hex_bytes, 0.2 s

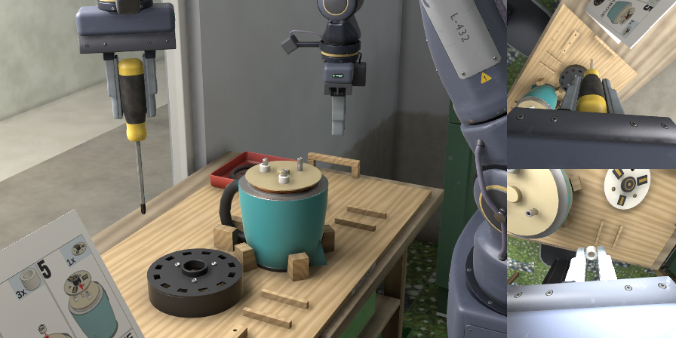R 142 434 1264, 0 100 0, 15 0 99, 17. L -151 274 885, 1 100 -1, -99 1 -11, 29. Base. Camera 652, -1 38 93, 100 2 0

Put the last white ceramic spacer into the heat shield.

942635835800800800E6A800800800800800800FF9800800800
